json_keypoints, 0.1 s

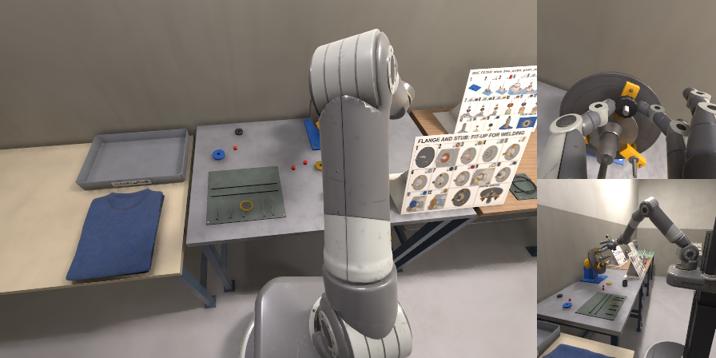R 824 -152 1173, 91 10 -41, 24 -92 31, 34, tips 0 -30 175, 30 100 174, 0 27 177, -30 101 174. Base. Head 0 54. Camera 13 157 1694, 59 0 -81, 0 -100 0
{"arm": {"points": [715.6, -163.7, 1222.1, 817.7, -127.2, 1164.2, 830.7, -176.4, 1181.0], "thumb": [0.0, -30.2, 175.3], "index": [30.3, 99.6, 173.7], "middle": [0.0, 26.7, 177.4], "ring": [-30.3, 100.6, 173.6]}, "base": [0.0, 0.0, 0.000], "head": [-0.001, 0.940]}

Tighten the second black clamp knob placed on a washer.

{"arm": {"points": [715.0, -164.9, 1221.9, 821.7, -133.2, 1173.1, 824.8, -171.7, 1170.0], "thumb": [0.0, -22.8, 173.3], "index": [30.3, 94.5, 175.8], "middle": [0.0, 15.2, 174.3], "ring": [-30.3, 95.9, 176.0]}, "base": [-0.1, 0.0, 0.000]}
